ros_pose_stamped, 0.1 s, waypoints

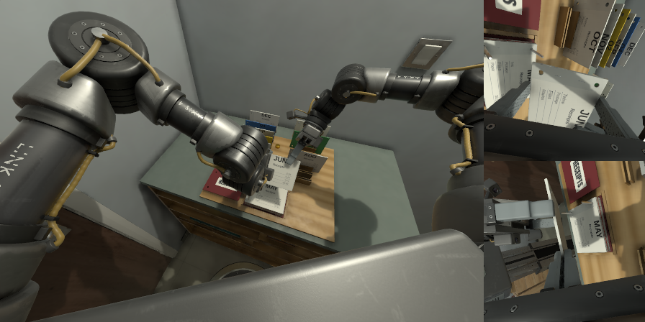R 429 -233 191, -43 61 -67, 61 -35 -71, 3. L 433 -151 166, 54 -47 -70, 62 -35 70, 104. Base. Camera 125 -14 611, 62 -11 -78, -18 -98 0
right_pose: {position: {x: 0.4295, y: -0.2332, z: 0.1912}, orientation: {x: -0.819, y: -0.404, z: 0.064, w: 0.402}}
right_gripper: {position: 0.0030}
left_pose: {position: {x: 0.4328, y: -0.1508, z: 0.1658}, orientation: {x: 0.811, y: 0.440, z: 0.135, w: 0.360}}
left_gripper: {position: 0.1040}
base: {forward: 0.0000, left: 0.0000, turn_left: 0.000}

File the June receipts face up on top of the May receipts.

right_pose: {position: {x: 0.4299, y: -0.2325, z: 0.1906}, orientation: {x: -0.820, y: -0.405, z: 0.065, w: 0.399}}
right_gripper: {position: 0.0200}
left_pose: {position: {x: 0.4327, y: -0.1507, z: 0.1659}, orientation: {x: 0.812, y: 0.436, z: 0.133, w: 0.364}}
left_gripper: {position: 0.0941}
base: {forward: 0.0000, left: 0.0000, turn_left: 0.001}
